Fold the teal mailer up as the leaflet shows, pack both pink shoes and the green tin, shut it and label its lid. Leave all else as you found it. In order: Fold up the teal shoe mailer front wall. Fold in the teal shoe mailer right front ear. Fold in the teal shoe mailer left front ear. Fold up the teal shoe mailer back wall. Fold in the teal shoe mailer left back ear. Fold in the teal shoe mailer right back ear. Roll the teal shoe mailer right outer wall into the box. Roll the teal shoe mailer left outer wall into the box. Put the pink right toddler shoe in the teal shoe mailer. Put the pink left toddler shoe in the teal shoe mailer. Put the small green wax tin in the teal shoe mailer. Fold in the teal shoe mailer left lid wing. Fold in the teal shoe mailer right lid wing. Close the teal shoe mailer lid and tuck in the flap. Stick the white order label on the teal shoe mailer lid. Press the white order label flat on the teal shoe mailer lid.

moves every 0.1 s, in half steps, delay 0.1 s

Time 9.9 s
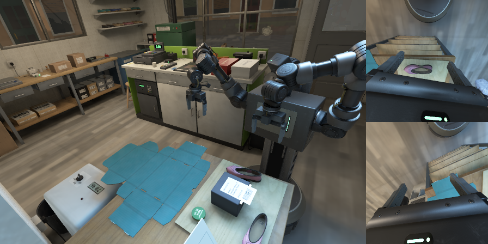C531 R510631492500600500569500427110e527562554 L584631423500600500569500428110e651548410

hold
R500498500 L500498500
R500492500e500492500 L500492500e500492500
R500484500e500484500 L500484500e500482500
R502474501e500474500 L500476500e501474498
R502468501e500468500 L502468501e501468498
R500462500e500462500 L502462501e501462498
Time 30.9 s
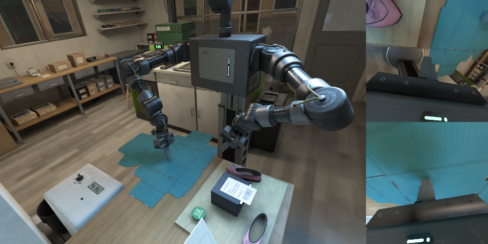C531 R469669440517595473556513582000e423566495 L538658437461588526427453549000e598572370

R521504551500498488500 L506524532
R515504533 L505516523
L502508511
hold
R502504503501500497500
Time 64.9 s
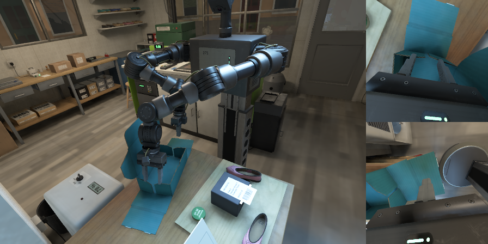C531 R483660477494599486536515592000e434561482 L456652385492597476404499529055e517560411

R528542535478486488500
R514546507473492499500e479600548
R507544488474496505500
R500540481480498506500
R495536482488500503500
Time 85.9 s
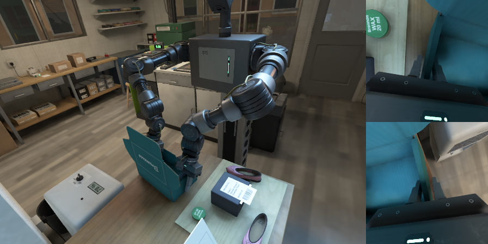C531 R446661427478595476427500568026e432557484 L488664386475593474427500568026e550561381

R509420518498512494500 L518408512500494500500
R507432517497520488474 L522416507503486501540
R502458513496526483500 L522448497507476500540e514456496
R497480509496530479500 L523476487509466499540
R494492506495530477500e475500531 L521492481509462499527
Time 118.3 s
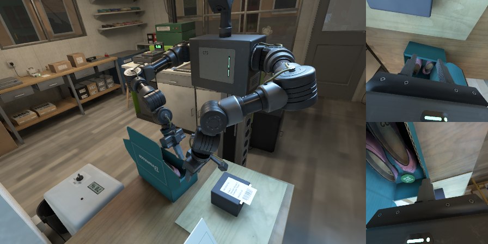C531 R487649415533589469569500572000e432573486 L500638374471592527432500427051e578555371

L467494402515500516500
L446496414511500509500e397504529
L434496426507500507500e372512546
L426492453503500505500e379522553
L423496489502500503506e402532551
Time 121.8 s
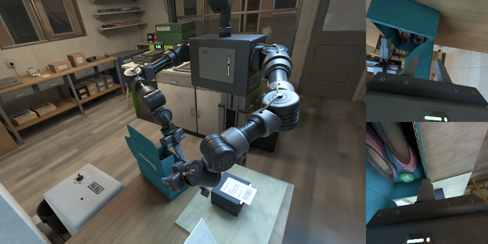C531 R487649415533589470569499573000e432573486 L478635373443563553432500427042e569569374

R500500500 L573504490482500480500
R498484501500500500540 L572508544486502483460e578476480
R480470518499500498540 L571508575486502485460
R455464541499500498540 L564506587487500487460
R433472561499500498538 L551510596488500486465
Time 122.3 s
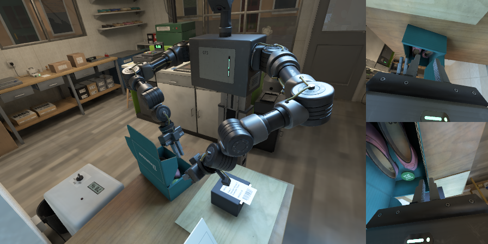C531 R483645418534589469569499573026e427570491 L498637383454578542432500427021e588564369

R422484568e441482577 L534514599488502486500
R421490566499500498500 L499516594490502488500
R423490565499500498500 L459516587491500489500e431498507
R422490563498500497500 L435514579493500490500
R418492561 L426514577493502490500
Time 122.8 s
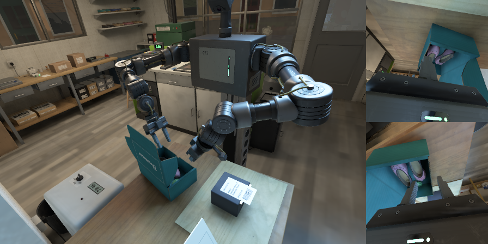C531 R465641434534588468569499573050e415567508 L496641405462586535432500427000e584564370

R412492544498500497500 L424512574492500491500
R406490524 L426512573493500493500
R402490500498500497500e491480530 L438514562494500494500
R401492481498500497500 L453516548495500496500
R405494469496500498500 L471520529496500498500
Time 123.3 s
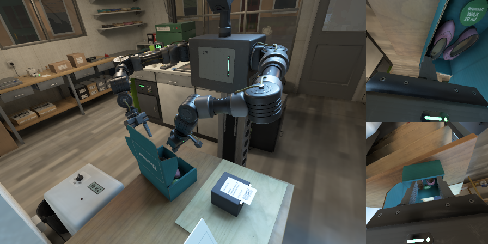C531 R437638441538586466569499573050e408563525 L476644425469590529432500427000e552566380

R408494462496500498500 L487526513499500498500
R415492451495500496500 L497524502
R422492439497500495500 L500524500
R429494432497500495500 L500518500
R436494432495502496500e558494388
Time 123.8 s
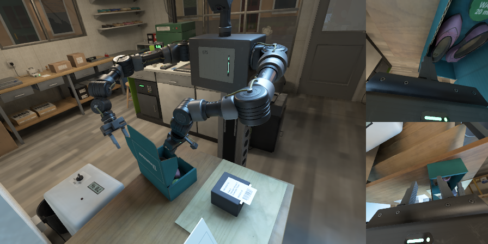C531 R414636427542583463568498573050e415561507 L474650427469591529432500427000e549570382

R448496443496502498500e559498404
R462496460497500499500e551508428
R478498478
hold
hold
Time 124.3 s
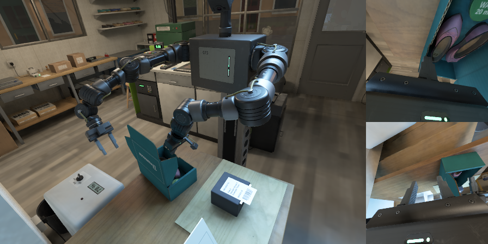C531 R406635418543581461568499573050e426562491 L474650427469591529432500427000e549570382

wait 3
R499502498
hold
R499502498
hold
hold
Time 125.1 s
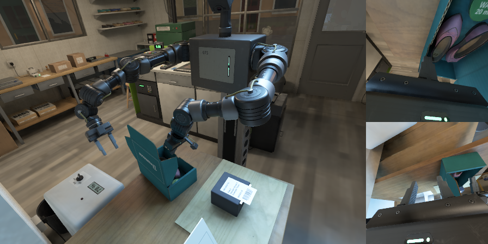C531 R406635418543581461568499573050e426562490 L474650427469591529432500427000e549570382

R516502499500504500500 L500510500
R534504501499508498506 L500514500
R549502506499510498500
R557500510498510497500
R559498516494506494500
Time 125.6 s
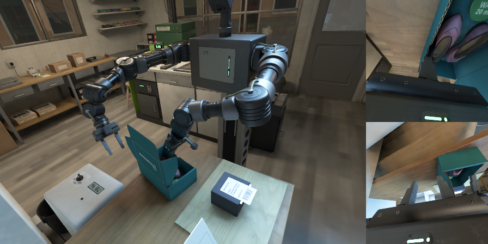C531 R416636419541580457573499568056e417564504 L474650427469591529432500427000e549570382

R558500519492502491500
R563500511488500489500 L500514500
R567500499486500486500
R568500486483500482500
R566500473482498480491
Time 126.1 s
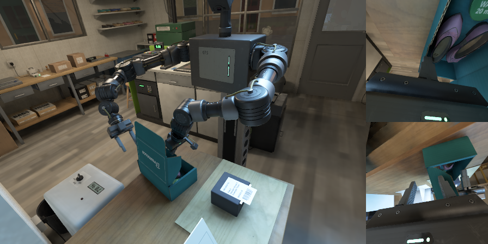C531 R432635422548570448574500567056e412573519 L475650427469591529432500427000e549570382

R556502461483498482500
R544502454483500482472e514532488
R531502456485500484500
R521502460487500487478
R513504465489500491500
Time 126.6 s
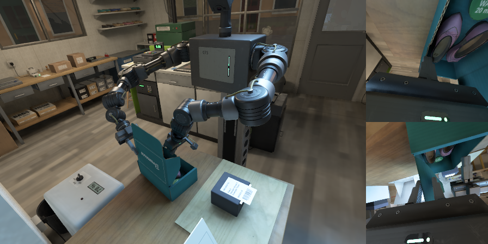C531 R442635412557555439574499568013e415582515 L474650427469591529432500427000e549570382

R510504475493500493500
R505502485495500496496
R500502493499500498497
hold
hold
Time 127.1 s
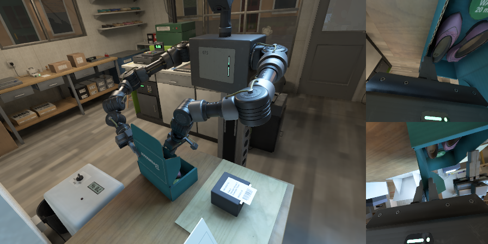C531 R443635409559550437573499568009e416583513 L474650427469591529432500427000e549570382

R501502497500502500533
hold
hold
hold
R490504507503500501500
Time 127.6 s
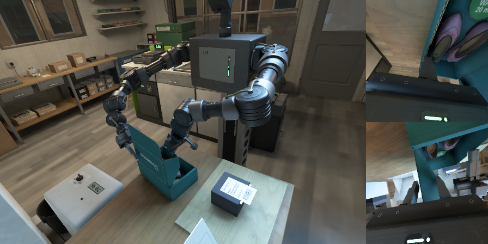C531 R444635408559550437574499568042e416584513 L474650427469591529432500427000e549570382

R477504520505500504500
R465502535507500507500
R454500547511500509500
R446498557516500513504
R443494562518500517500
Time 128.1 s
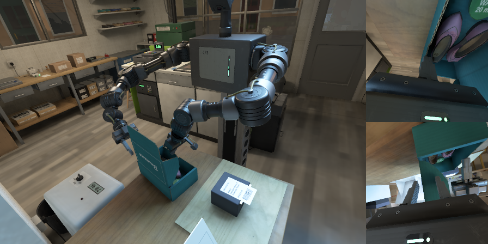C531 R435635419555560441574499568042e412578520 L474650427469591529432500427000e549570382

R450472555517502522500 L502504499
R465432535513502527500 L502486499e501482497
R483404514510500529500 L518472483500502500540
R498394501507500529500 L542466458500502500540
R511396491506502527500e505414485 L564476437500504500540
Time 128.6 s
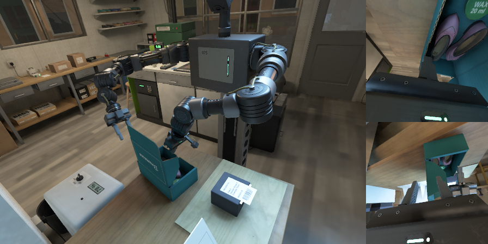C531 R426617427537577448574510567046e408560525 L478645423470591529431500427003e554566379

R518400483505502526500 L571486427500506500540
R515418483504502521500 L573494425500506500540
R510442486504502514500 L572496424500504500528
R504464492503502508500 L570496425500504500500
R503486498 L568496424500506500500e573482483
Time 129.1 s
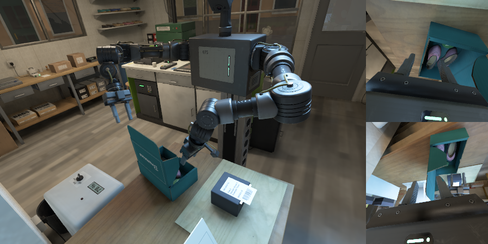C531 R429597423523584450573520566046e410544519 L498643403471591530428500431060e576562371

L538502430
L479510447
L445516464
L445516481499502498500
L464508493
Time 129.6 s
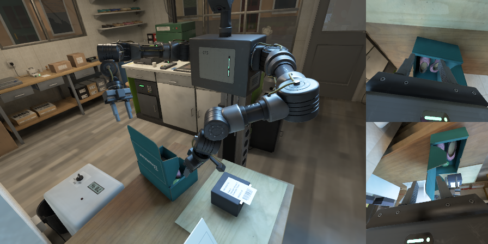C531 R429597423522584450573520566046e411544519 L494646389472591531426500433060e573562372

L487502499
L500500500
hold
hold
R506508484502500503497 L503510501500496500500
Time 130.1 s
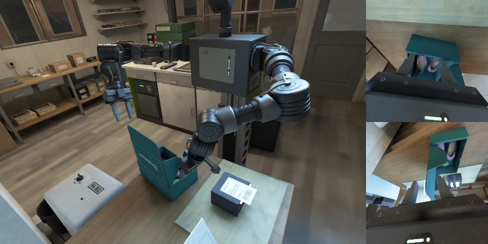C531 R430597423522584450573520566046e411544519 L493646389472591531426500433060e571562372

R517516467504500507500 L508518502500494500500
R531522446505500511500 L509522499
R541528432506500513489 L508522497500498500500
R543528431504500514500e544494421 L503520498
R542522436499500517500e543492431 L500516500
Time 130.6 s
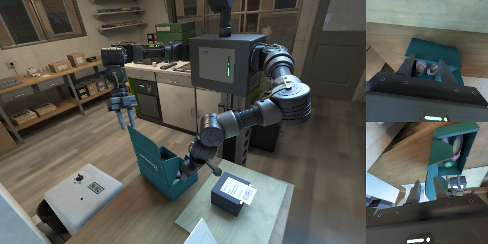C531 R437603411516587454571522567032e416544506 L494651389471591530428500430060e572565372

R543510445490500518500 L500512500
R542504458483500521478
R531504475478500524500
R518504495476500525500
R514508503473500525500
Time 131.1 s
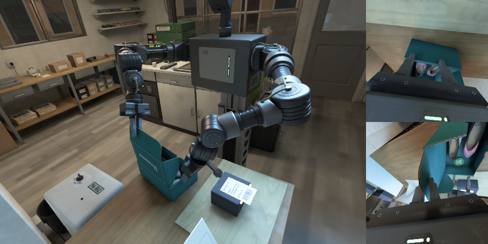C531 R447604401499582443564544563013e423543495 L494651389471591530428500430060e572566372

R508512502472500526500
R504514499472500526500
R503514498473500528500e492526513
R504514495474500526500e496528508
R503512493475500524500e494534506
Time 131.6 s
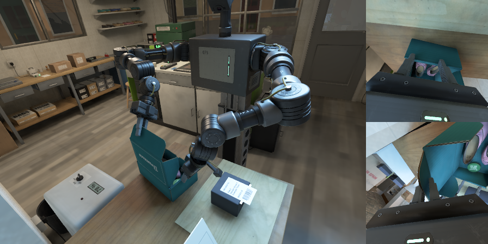C531 R448606403480563425550572548012e420548499 L494651389470591530429500430060e573566372

R501512494480500518500e493532504
R501510497487500513500e496526505
R498504497493500507500e498510504
R498504497497500502512
hold
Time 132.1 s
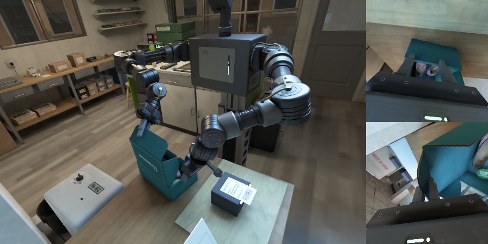C531 R449607403473550418540583538012e419554500 L494651389470591530429500430060e573566372

R497504495
hold
R497504499500500500530
R502494511
R505480523
